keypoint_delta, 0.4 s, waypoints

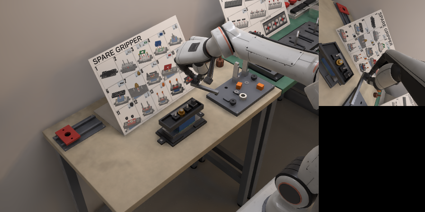R 98 771 1011, 21 90 38, -85 -2 52, 0, tips 21 53 176, 23 80 178, 9 64 89, -14 61 79, -31 59 73. Base. Camera 942, -3 67 74, 100 4 0

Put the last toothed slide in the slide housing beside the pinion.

R489497444458499522452499505t503525491i505475489m500500500r500500500l501499501 B500500500
